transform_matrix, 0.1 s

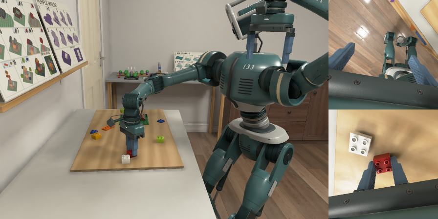R 571 -115 833, 1 0 -100, 6 -100 0, 30. L 325 273 1236, 0 0 -100, 0 -100 0, 110. Base. Camera 1038 750 1310, -56 -78 -29, -82 58 3
right matrix: 0.998 0.063 0.006 0.571 0.064 -0.998 -0.004 -0.115 0.006 0.005 -1.000 0.833; gripper: 0.030
left matrix: 1.000 0.000 0.000 0.325 0.000 -1.000 0.000 0.273 0.000 0.000 -1.000 1.236; gripper: 0.110
base: 0.000 0.000 0.000

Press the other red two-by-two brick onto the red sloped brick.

right matrix: 0.999 0.046 0.003 0.565 0.046 -0.999 -0.002 -0.125 0.003 0.002 -1.000 0.846; gripper: 0.017
